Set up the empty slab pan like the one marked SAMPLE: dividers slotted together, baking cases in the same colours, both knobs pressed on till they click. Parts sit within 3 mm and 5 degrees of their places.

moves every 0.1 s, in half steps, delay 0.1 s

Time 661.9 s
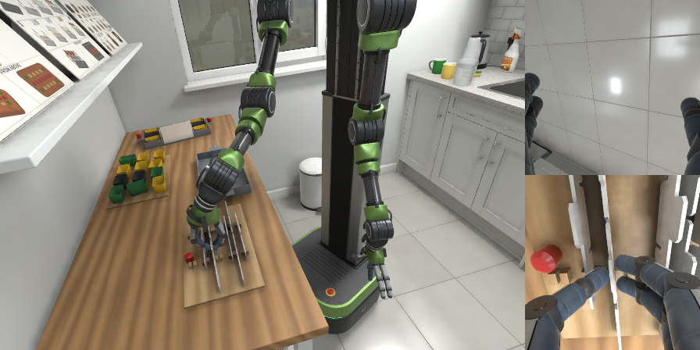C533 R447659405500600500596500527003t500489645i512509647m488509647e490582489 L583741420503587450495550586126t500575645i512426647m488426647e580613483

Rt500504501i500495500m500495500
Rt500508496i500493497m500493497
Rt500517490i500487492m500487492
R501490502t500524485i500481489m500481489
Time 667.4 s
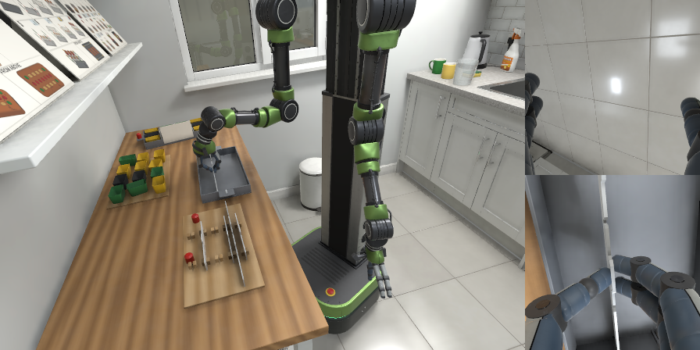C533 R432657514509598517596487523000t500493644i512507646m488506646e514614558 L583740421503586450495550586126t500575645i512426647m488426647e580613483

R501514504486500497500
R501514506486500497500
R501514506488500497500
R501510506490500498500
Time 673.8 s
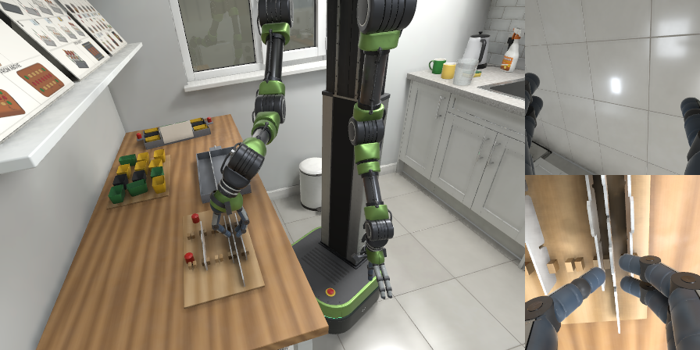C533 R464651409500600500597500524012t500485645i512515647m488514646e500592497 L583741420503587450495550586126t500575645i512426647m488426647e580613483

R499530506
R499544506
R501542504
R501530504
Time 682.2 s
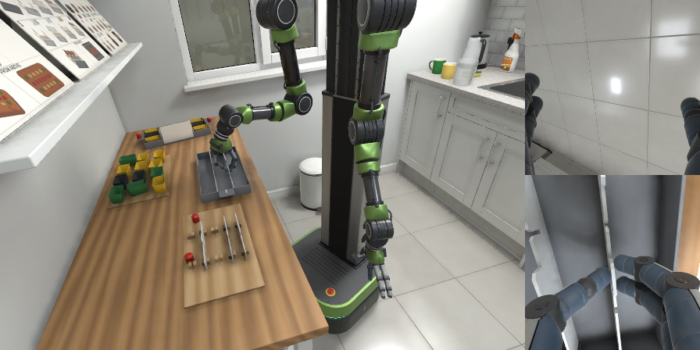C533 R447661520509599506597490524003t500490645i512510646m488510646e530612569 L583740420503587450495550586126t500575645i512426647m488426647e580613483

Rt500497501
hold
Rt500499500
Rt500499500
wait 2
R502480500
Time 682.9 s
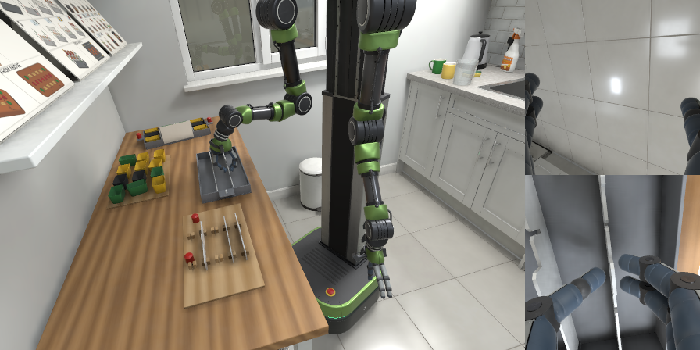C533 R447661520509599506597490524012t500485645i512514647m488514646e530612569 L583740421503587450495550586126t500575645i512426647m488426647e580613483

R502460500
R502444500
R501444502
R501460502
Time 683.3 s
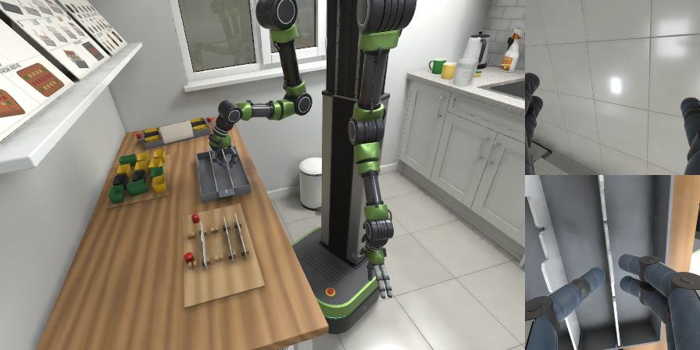C533 R447655520509599506597490524012t500485645i512514647m488514646e530612569 L583740421503587450495550586126t500575645i512426647m488426647e580613483

hold
R500492500
hold
hold
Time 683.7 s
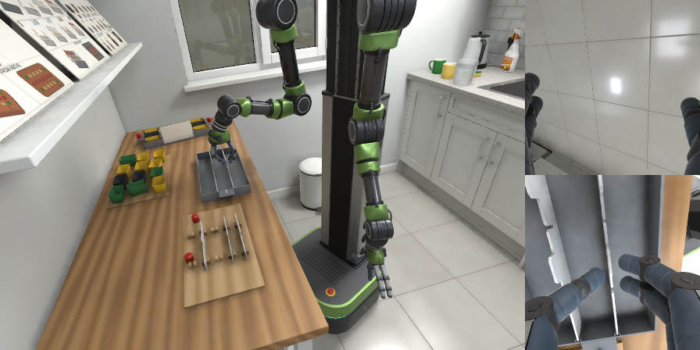C533 R447651520509599506597490524012t500485645i512514647m488514646e529612568 L583740420503587450495550586126t500575645i512426647m488426647e580613483

hold
B500500503
B500502511
B499503523
B498505535
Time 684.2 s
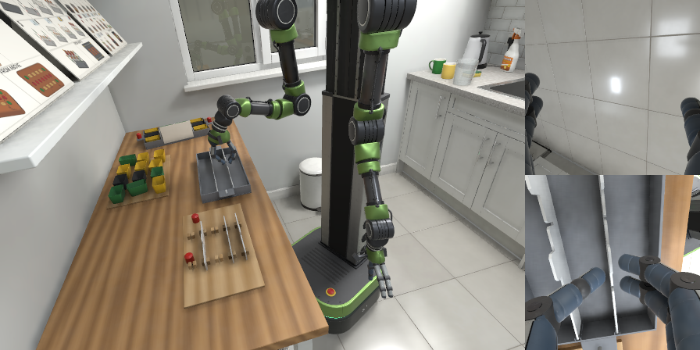C533 R447651518509599506596490525012t500485645i512514647m488514646e529612568 L585740421504586450494550586126t500575645i512426647m488426647e581613483

B498507547
R504498501 B498509557
B497509566
B496510573
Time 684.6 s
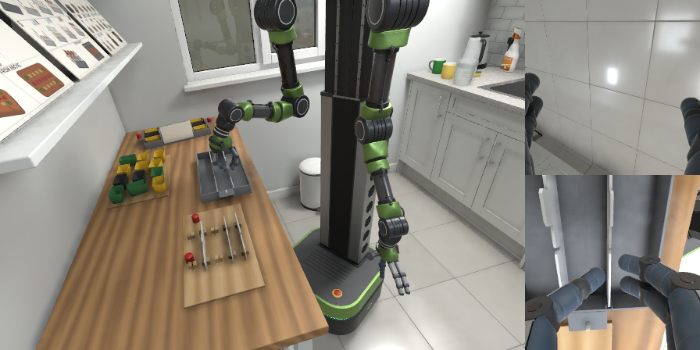C533 R452651503508599507592490537012t500485645i512514647m488514646e526612561 L600740423510586451484550585126t500575645i512426647m488426647e588613484

B496511578
B497512581
B497512582
B496511581
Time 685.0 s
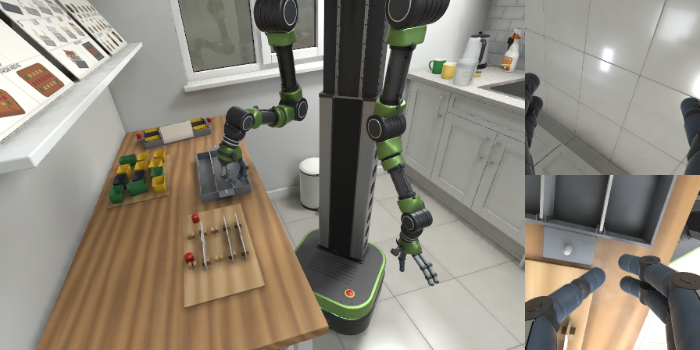C533 R463651477507599509582490556012t500485645i512514647m488514646e523612550 L625740431520587454465550579126t500575645i512426647m488426647e601613489

B496511578
B497510572
B497509565
B497508556
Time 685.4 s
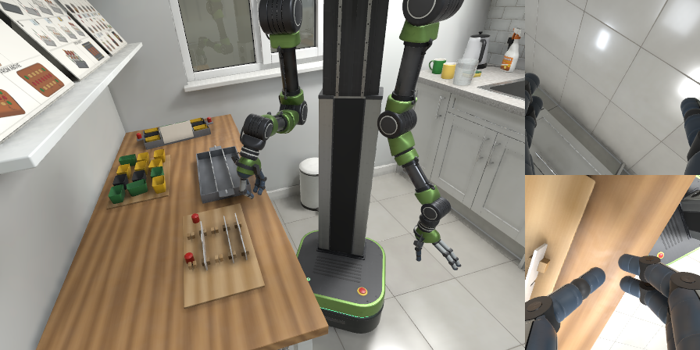C533 R481651453504599510568490573012t500485645i512514647m488514646e523612538 L649740445530587460449550570126t500575645i512426647m488426647e612613496

B498507546
B499505534
B499503522
hold
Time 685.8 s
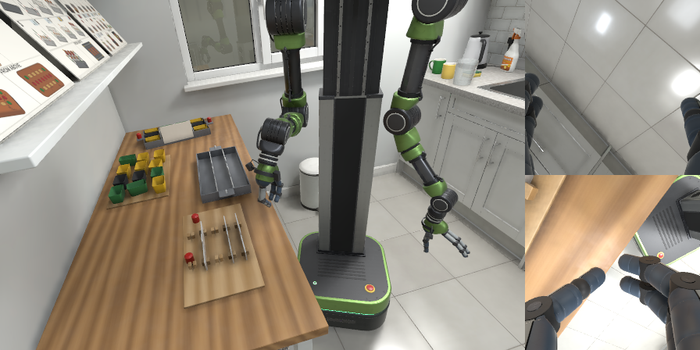C533 R494651441503599510557490581012t500485645i512514647m488514646e524612531 L662741456535587464440550562126t500575645i512426647m488426647e618613501

hold
hold
R487496495500508502500 B500500501
R473492485497520503500
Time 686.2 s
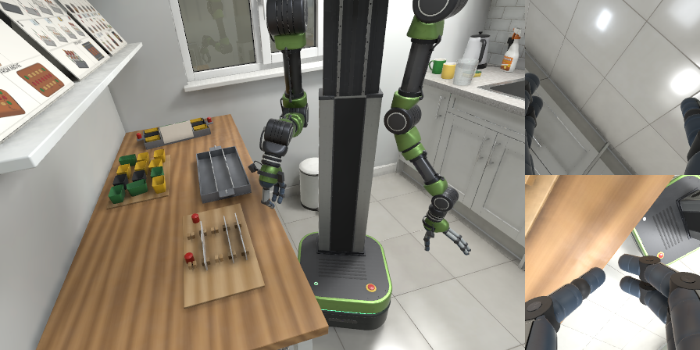C533 R496651440503599510556490582012t500485645i512514647m488514646e524612531 L663740457536587465439550561126t500575645i512426647m488426647e619613502

R450488469495538505500
R428484456492552506500
R408484445492566506500
R396486438492574508500
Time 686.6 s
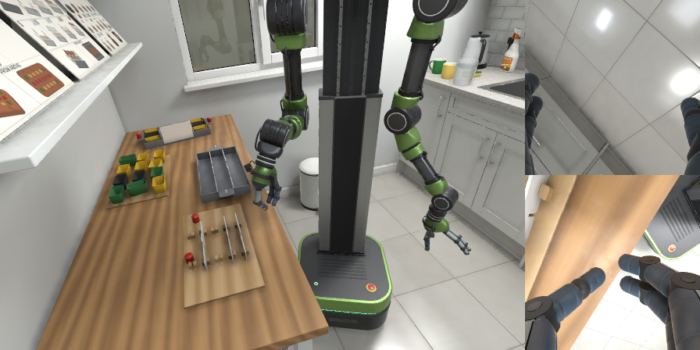C533 R489649436502600508569493572012t500485645i512514647m488514646e523613525 L663740457536587465438550561126t500575645i512426647m488426647e619613502

R396494438492574506500
R405502444492568506500
R430516458493552504500
R455524473495534505500
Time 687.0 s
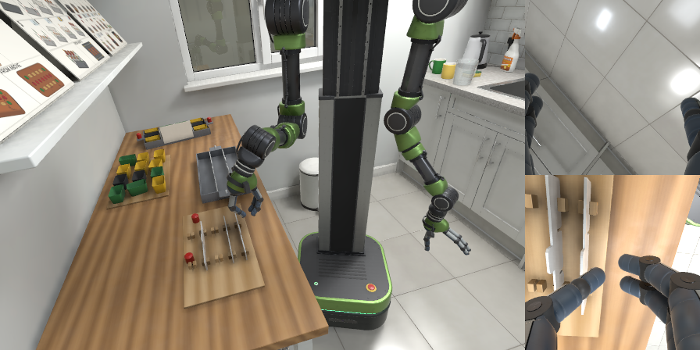C533 R471648424502600502594498534012t500485645i512514647m488514646e517614506 L663740457536587465438550561126t500575645i512426647m488426647e619613502

R478520489
hold
hold
hold
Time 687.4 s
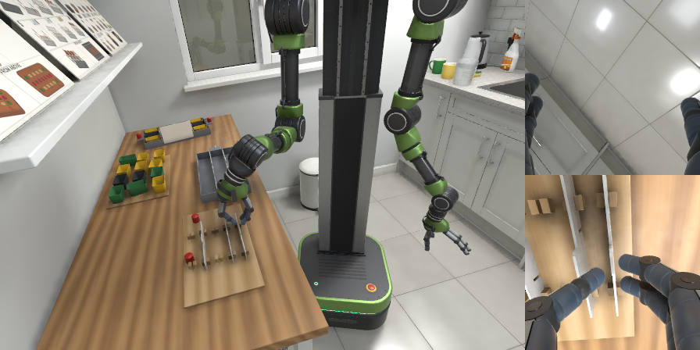C533 R467651422500600500597500524012t500485645i512514647m488514646e516614504 L663740457536587465438550561126t500575645i512426647m488426647e619613502

R500516500
R502532500
R502544500
R501542502
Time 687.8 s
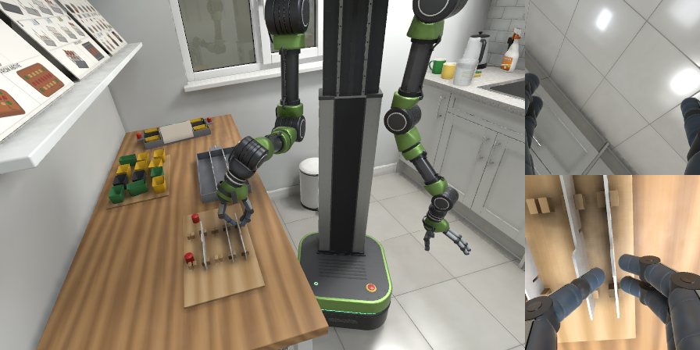C533 R467654422500600500597500524012t500485645i512514647m488514646e516614504 L663740457536587465438550561126t500575645i512426647m488426647e619613502

R501530502
hold
hold
hold
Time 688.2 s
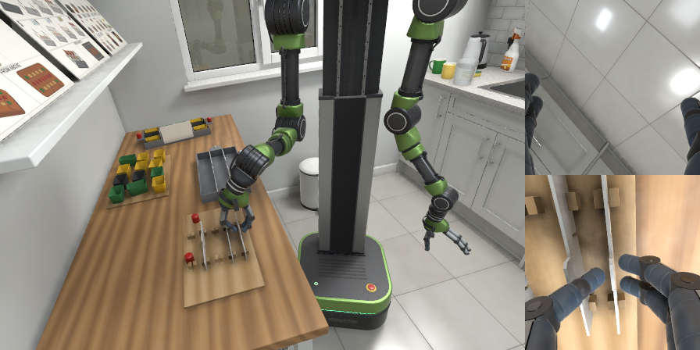C533 R467659421500600500597500524012t500485645i512514647m488514646e517614505 L663740457536587465438550561126t500575645i512426647m488426647e619613502

hold
Rt500504500i500495500m500496500
hold
Rt500504500i500495500m500496500
Rt500504500i500495500m500496500
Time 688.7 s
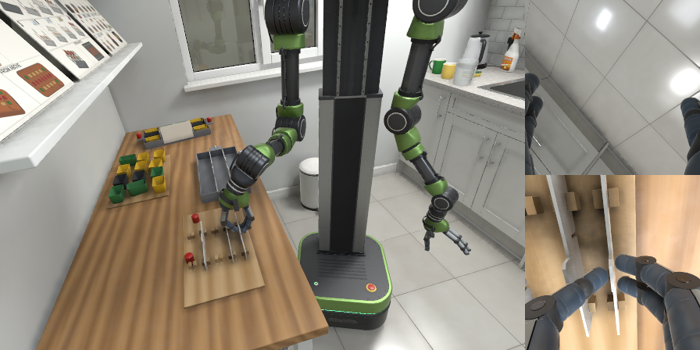C533 R467659422500600500597500524005t500488645i512510647m488511646e517614505 L663740457536587465438550561126t500575645i512426647m488426647e619613502

Rt500504500i500495500m500496500
Rt500505500i500495500m500496500
Rt500501500i500498499m500499500
Rt500509495i500492496m500494497
R500500502t500518490i500485492m500487493
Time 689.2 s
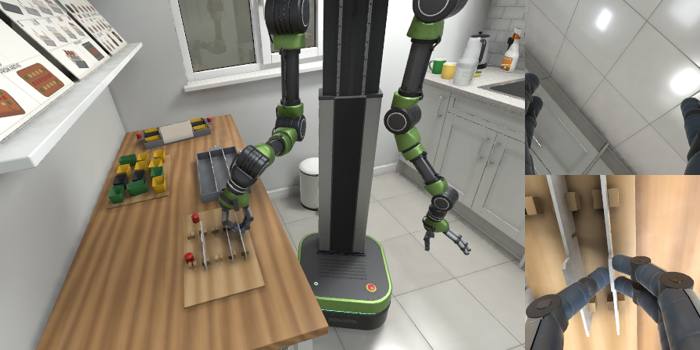C533 R467659422500600500597500524000t500490646i512507647m488508647e517614505 L663740457536587465438550561126t500575645i512426647m488426647e619613502

Rt500524485i500480489m500482490
Rt500522487m500483491
hold
R500488502
R500474502
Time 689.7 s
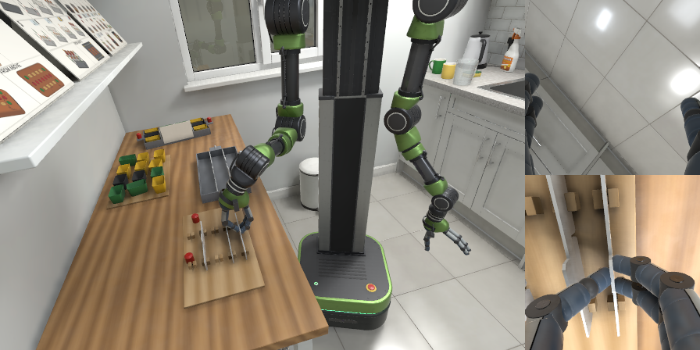C533 R467660422500600500597500524000t500493644i512506646m488506646e517614505 L663740457536587465438550561126t500575645i512426647m488426647e619613502

R498448510498506500500
R494424523498512500500
R485412554498528500500
R476418591498546500500
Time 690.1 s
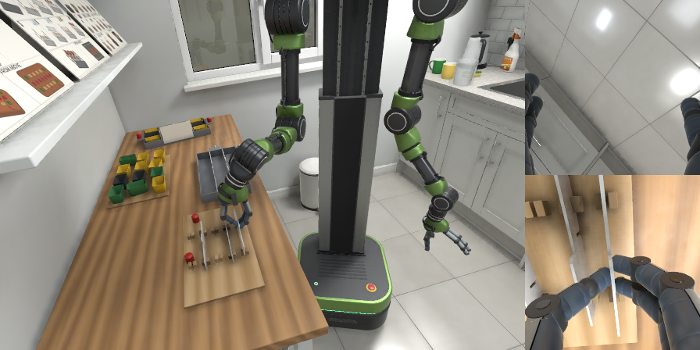C533 R466653423500600500598500522000t500493644i512506646m488507646e517614505 L663740457536587465438550561126t500575645i512426647m488426647e619613502

R466436623499564498500
R462458641497574497500
R459476651497580495500
R459488653497582495500
